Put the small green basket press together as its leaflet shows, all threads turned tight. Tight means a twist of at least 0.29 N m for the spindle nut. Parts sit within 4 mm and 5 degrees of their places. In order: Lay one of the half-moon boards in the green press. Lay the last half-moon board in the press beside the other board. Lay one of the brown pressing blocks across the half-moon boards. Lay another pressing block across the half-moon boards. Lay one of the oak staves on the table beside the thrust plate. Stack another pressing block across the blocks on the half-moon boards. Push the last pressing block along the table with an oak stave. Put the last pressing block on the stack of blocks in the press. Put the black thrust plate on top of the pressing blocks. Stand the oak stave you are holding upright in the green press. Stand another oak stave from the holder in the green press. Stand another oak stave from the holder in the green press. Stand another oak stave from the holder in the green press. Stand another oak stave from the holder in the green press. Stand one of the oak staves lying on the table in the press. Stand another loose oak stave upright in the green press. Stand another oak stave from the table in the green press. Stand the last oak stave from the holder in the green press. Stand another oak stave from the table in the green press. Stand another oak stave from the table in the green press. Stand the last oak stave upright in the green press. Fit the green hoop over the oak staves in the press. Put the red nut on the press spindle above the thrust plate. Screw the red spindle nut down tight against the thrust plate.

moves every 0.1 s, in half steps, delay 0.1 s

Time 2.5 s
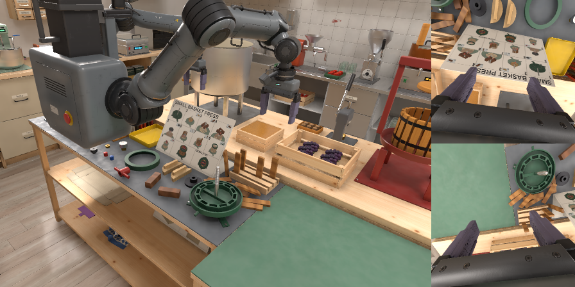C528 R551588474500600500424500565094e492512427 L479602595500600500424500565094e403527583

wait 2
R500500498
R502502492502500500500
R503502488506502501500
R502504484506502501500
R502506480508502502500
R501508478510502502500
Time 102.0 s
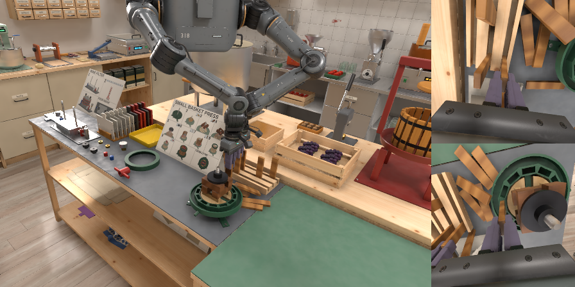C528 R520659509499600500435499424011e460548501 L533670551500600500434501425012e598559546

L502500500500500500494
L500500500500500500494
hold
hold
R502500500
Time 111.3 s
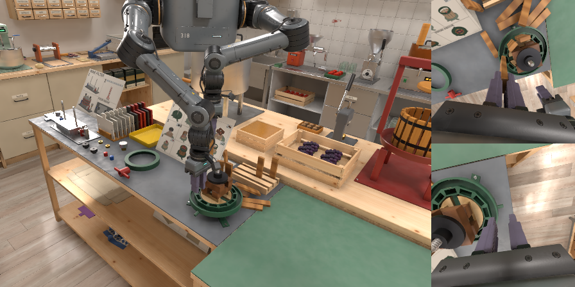C528 R489658468499600500435499424024e436543492 L499630516500600500534500406011e565533517

L502604500e486558509
L502586500
L502550500
hold
L500500500
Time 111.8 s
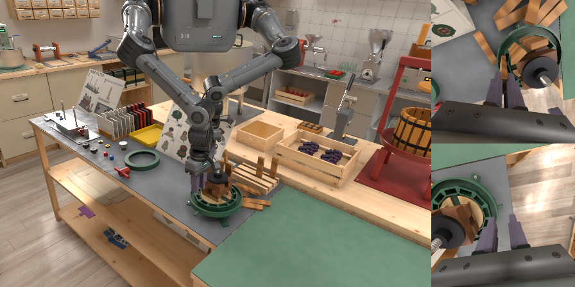C528 R489658469499600500435500424024e436543491 L499651516500600500534500406011e562544519

hold
L500500498
L506502491
L512506484
L509512486
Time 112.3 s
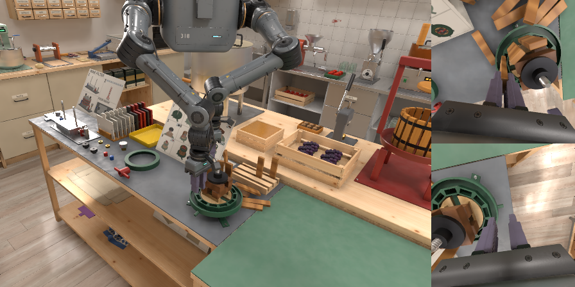C528 R489658468499600500435500424024e436543491 L500652514500600500534500406011e563544519

L506516493
L502520498
L500524500
L500528500
L500528500500500500513
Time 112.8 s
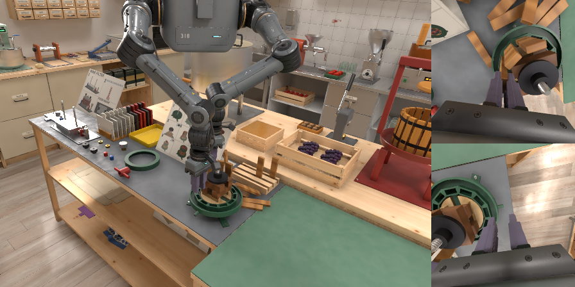C528 R489658468499600500435500424024e436543491 L501658513500600500534500406011e562548520

L500516500
hold
L500500500
hold
hold
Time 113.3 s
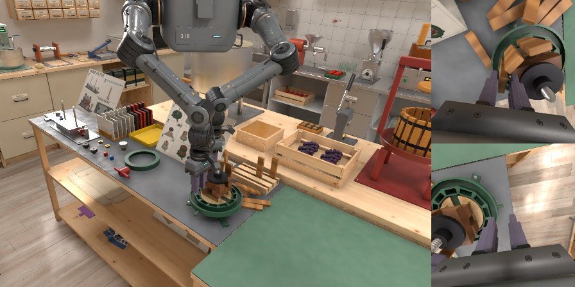C528 R489658468499600500435500424024e436543491 L501660513500600500534500406024e562549521

hold
hold
hold
hold
hold
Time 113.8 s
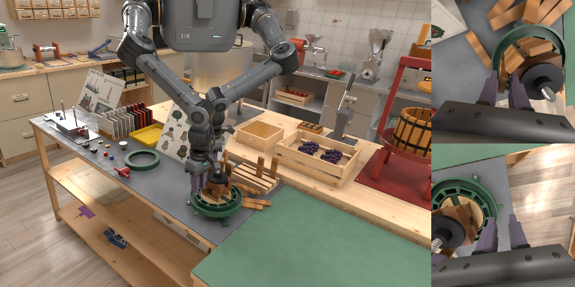C528 R489658468499600500435500424024e436543491 L501660513500600500534500406024e562549521

hold
hold
L500478500
L502454500500502500506e508470492
L511446505500512500500e519456490
L528450514500524500500
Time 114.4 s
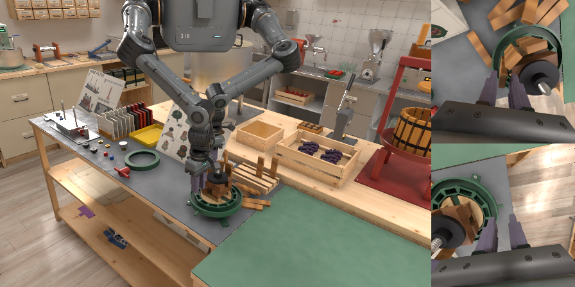C528 R489658468499600500435500424024e436543491 L501653513500600500532500405024e564543519

L557470529498538502500
L583490541496550501500
L599508551496560501500
L604518556496564501500e607498553
L608522557496560501500e619520580
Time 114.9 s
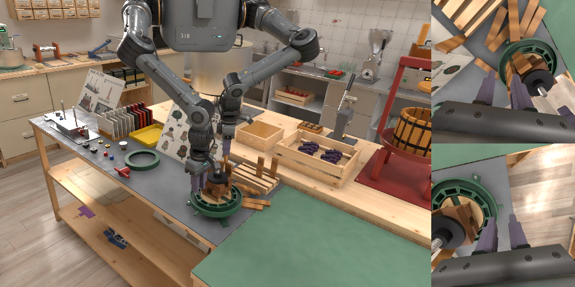C528 R489658468499600500435500424024e436543491 L522649524498600497487496401030e587537527

L610526559496554499500e626532606
L610526559496548499500e618530625
L608526557496540499500e607518637
L599520551496532499500e587506634
L584514545496524499500e561492612
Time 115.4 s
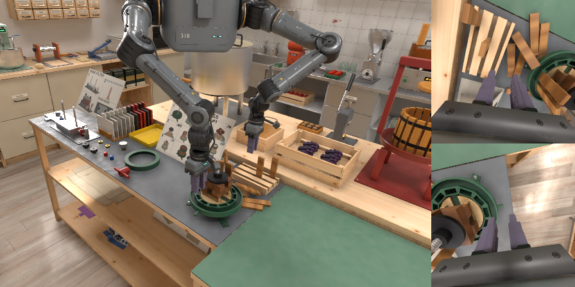C528 R489658468499600500435500424024e436543491 L549655539497600494447493415030e613543554

L550508525498514500500e535490565
L517504506
hold
hold
L494530490507498495500
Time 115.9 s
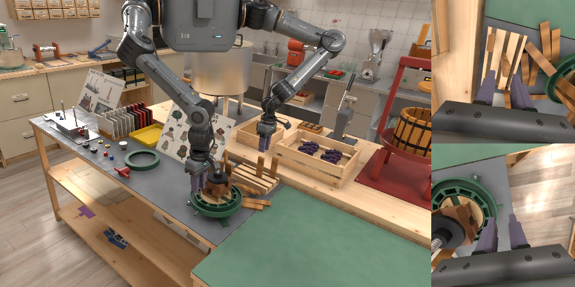C528 R489658468499600500435499424024e436543491 L560657545496600493437493422030e621542569

L489558483512498490500
L489560487510498494500
L498546498
R503500503500500498500 L502524502
R500500500 L500506500
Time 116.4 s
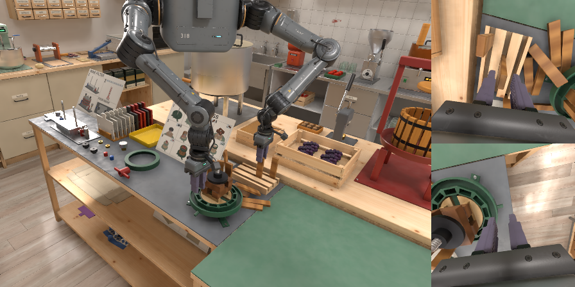C528 R489658468499600500435499424024e436543491 L559669543501600500439500421030e614550560

L500500498
L500500500500500500470
hold
hold
hold
hold
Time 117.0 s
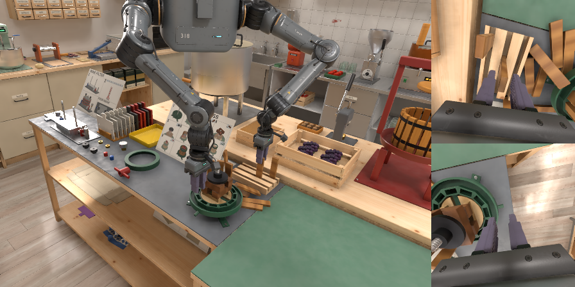C528 R489658468500600500435500424024e435543491 L559670543500600500439500421030e613550560

hold
hold
hold
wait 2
R477512495 L500480500
R449526489 L500460500500502500500
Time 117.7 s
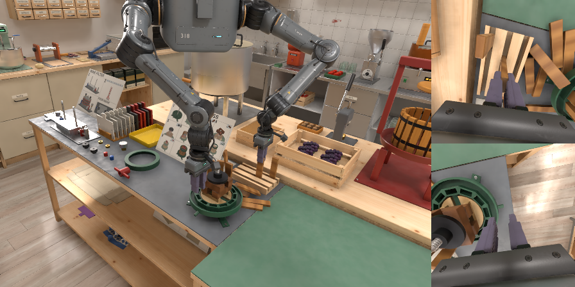C528 R487659468500600500435500424024e434543491 L559669543500600500438500421011e614549560

R433534487 L492444498500510500500e508468494
R425538485 L480432496500518500500
R423538485 L455430492500530500500
R425538485 L426434490500540500500
R433534487 L409438484500548498500
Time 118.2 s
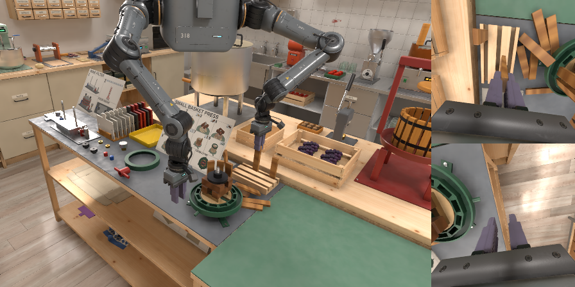C528 R467670464500600500435500424024e423547492 L549651541500600499422499437011e612542553

R445526488 L404444481502552498500e425490403
R469514493 L400450478502556500500e413486405
L399454477500558500500e405486413
L397460475500562500500e399486422
L396468471502564500500e396482432
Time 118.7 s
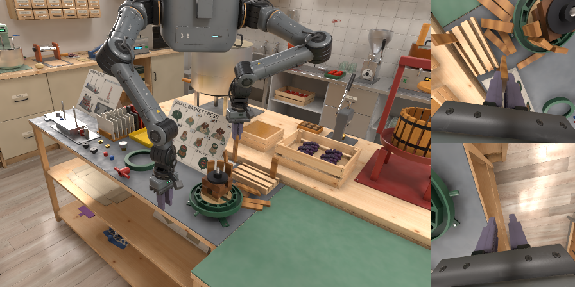C528 R460673462500600500435500424024e419549493 L524638535500600499402500481011e594540533

L395476464500564500500e394484443
L397484458500564502500e386466450
L402502453500560502500e392464460
L414518446500554500500
L435540442500546500500e434526493
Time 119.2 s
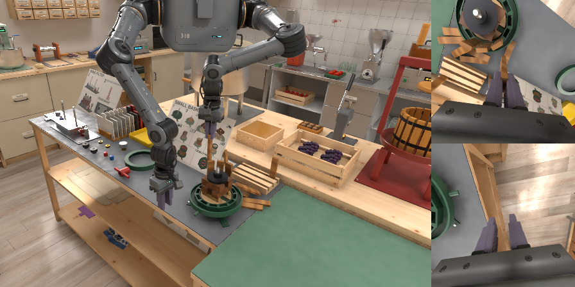C528 R460673462500600500435500424024e419549493 L496635524500600500409500541011e564533517

L458558439500536502500
L486568446500526502500
L502564455498518502500
L508540475
L506514491500502500500
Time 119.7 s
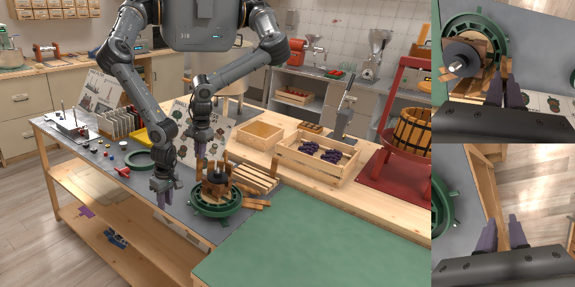C528 R460673462500600500435500424024e419549493 L489651509500600500424500565011e551541516

L502502498500500500500
hold
L504500501
L512504494500500498500
L517508489
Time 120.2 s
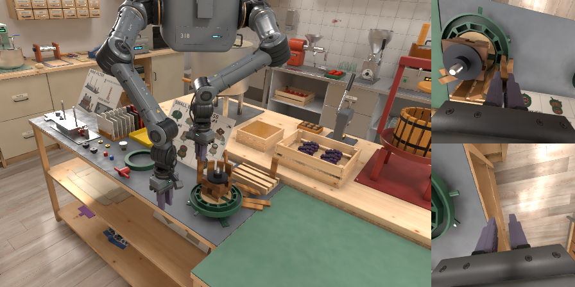C528 R460673462500600500435500424024e419549493 L490651509500600500424500565011e551541516

L514514493502500498500
L509518498
L502522498
L500524500
L502528502
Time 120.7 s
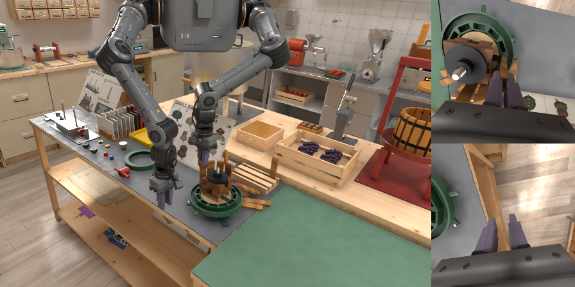C528 R460673462500600500435500424024e419549493 L492657507501600501424500565011e551544517

L502528500500500500513
L502516500
hold
hold
hold
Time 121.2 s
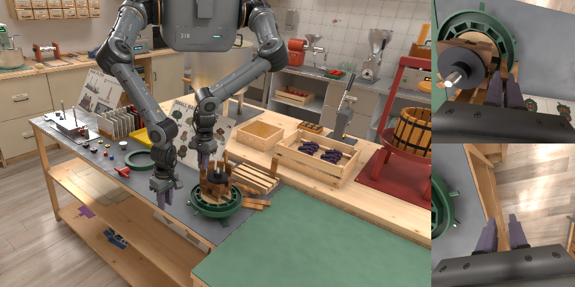C528 R460673462500600500435500424024e419549493 L492660507500600501424500565013e550546518

L500502500
hold
hold
hold
hold
R488494528500510502524e466504505 L500480500
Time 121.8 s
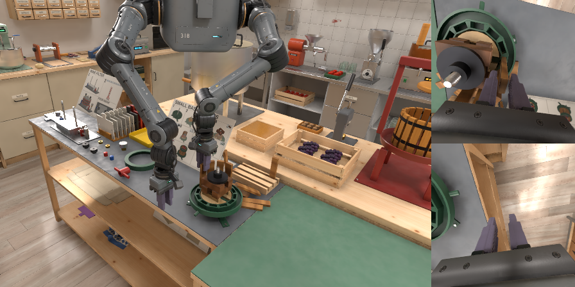C528 R460673462500600500435500424024e419549493 L493660508501600501424500565024e550546518

R477490556502520502500e441506509 L500458498500500500506
R477492575502526502500 L505450489500496500500
R487496585500532502500 L518448475500488498500
R496500589500536502500 L537452471500478498500
R502504591502540502500 L553458475500468500500
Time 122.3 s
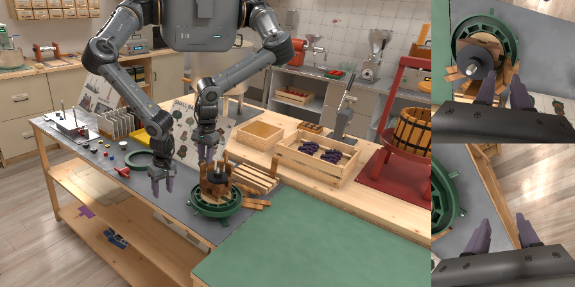C528 R455672480498600500419499441048e406550495 L495649504501600501420500560030e554540516

R511508589502540502500 L574472492500456500500
R517508588500540502500 L589488514500444500500
R526510588500542502500 L599502534500434500500
R533512583500542502500 L602512547500430498500e599508543
R542514579500542500500 L602518556500430498500e595512552
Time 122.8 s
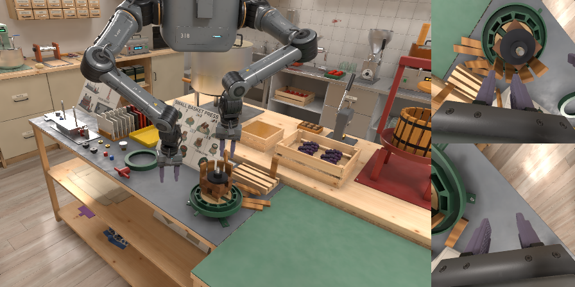C528 R459674505496600501403497477048e402558500 L519644507501600501401501512030e577537522

R547518574498542500500 L598522559500432498500e595512560
R555520568498544500500 L597526563500434500500
R562520563498542500500e551546522 L596526565500440500500
R568520554498540500500e556544523 L596526565500448498500
R573522549498540498500e557544529 L595526562500452498500
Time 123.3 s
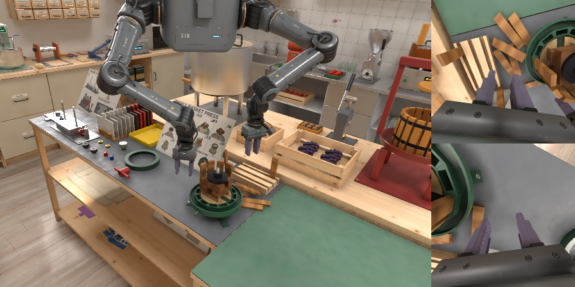C528 R474679524497600501402497518048e411570506 L546650524501600501413501451030e602541540

R575524541498538498500e559542532 L595524560500458500500
R575526533498534498500e560538534 L598522559500464500500
R571526522498528498500e557530531 L591516551498472500500
R557524511498520498500 L577512540498478500500
R532512503500512498500 L544506522500488500500
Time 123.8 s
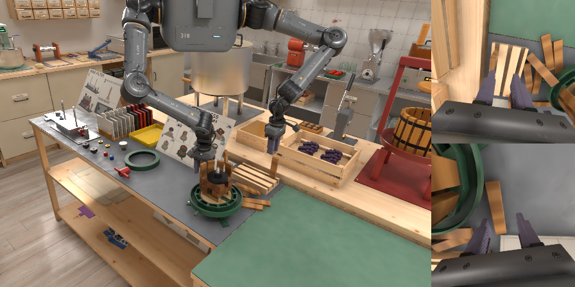C528 R496686534500600500413500549048e430582516 L573657541501600501436502423030e622538570

R508502500
hold
hold
R500534500498498500500 L502534500498502498500
R498566498 L502566502497506497500
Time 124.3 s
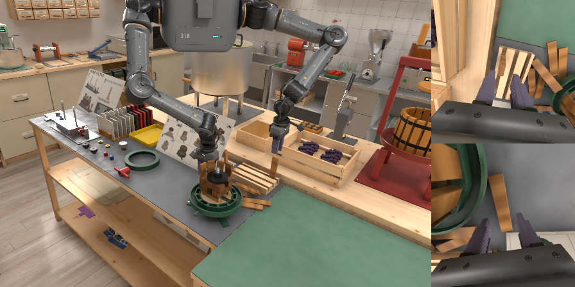C528 R497687534500600500414500551048e431583517 L575657542501600501437502422030e623538571

R496566501 L499566506
R500548500 L502548500
R500524498 L500524498498500500500
R500506500 L500506500
L500500500
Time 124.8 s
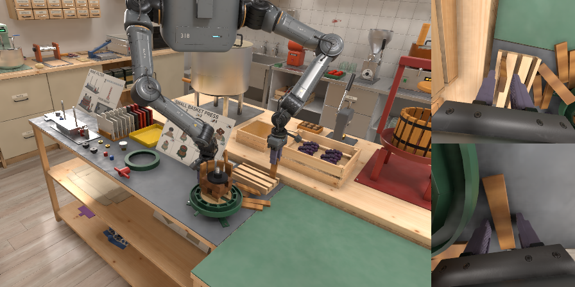C528 R497700534500600500414500551048e435586522 L575671542503600500435501424030e619546568

R500500500498500500460 L500500500500500500470
R500500500500500500460
R498500500500500500460
hold
R500500500500500500460
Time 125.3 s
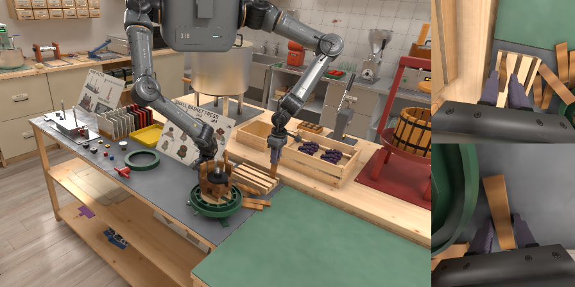C528 R496700533500600499414501551032e435586522 L575671542503600499435501424014e619546568

hold
hold
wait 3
R495492505 L500478500e506484501
R490486510 L500452500e514470509
R485486513 L495426495500504500500e518458512
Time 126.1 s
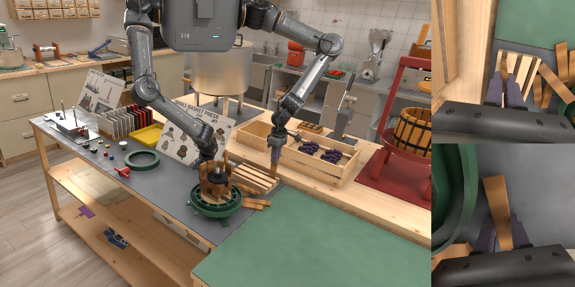C528 R496700534500600499414500551029e434586522 L575669543502600499435501424011e620544568

R482486516 L483408492500510500500
R487474511500502498500 L463404482502516500500
R497462505502508492500 L441408470502520500500
R501456504506520483500 L421416460502524500500
R502454511510532472500 L409428457502528500500e452480403
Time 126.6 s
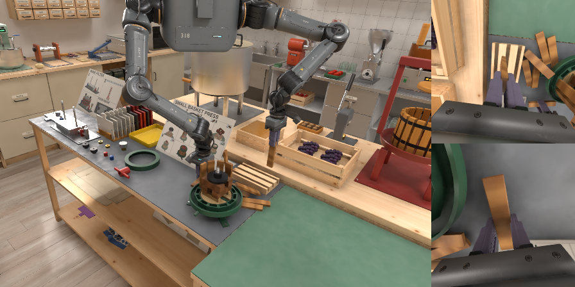C528 R493693537503600500415503553029e426585519 L567645538502600499427501431011e622534567

R501458515514538464500 L401438455500530500500e438480394
R503464515519542461500e399488510 L400446453500532500500e429482396
R505470515523544460500e405490522 L398452453502532500500
R505470515526542459500e411492533 L394456450502534500500e407468403
R500468516530540459500 L392462449500536500500e397456409
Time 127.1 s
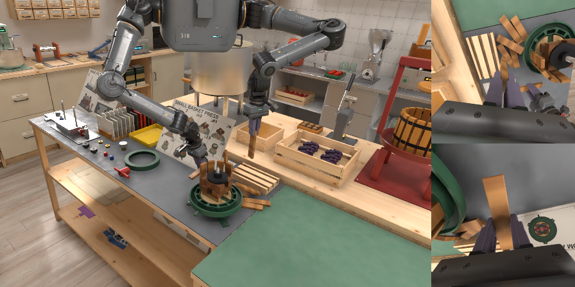C528 R494682541536593508443515581029e401582520 L541627525501600499411501455011e605528540

R498466518531538462500 L393468447500536500500e398468426
R498462520530532466500 L392472449502534500500e397480440
R498460520526526473500 L391476449500534502500
R498476510516516485500 L389484447500534502500
R499492504 L391488447500534502500
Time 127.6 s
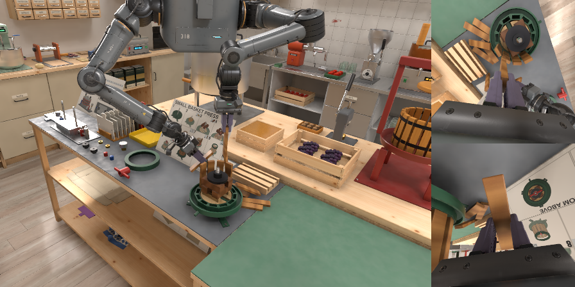C528 R493671546568572514478501598029e381580531 L507618509501600500400501491011e570520517

R502500500500500498500 L402498452500530500500
R502500500 L415512460500526500500
R500500500 L444538475500520502500
L474564488498514502500
L495594495
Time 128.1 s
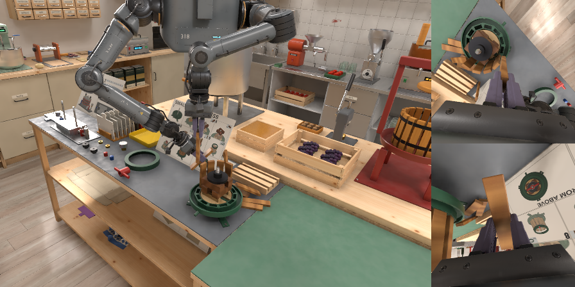C528 R493671546569571514479501598029e381580531 L486621499501600500401500515011e551523513

L500612500
L502610502
L502594500
L502556498
L502518500
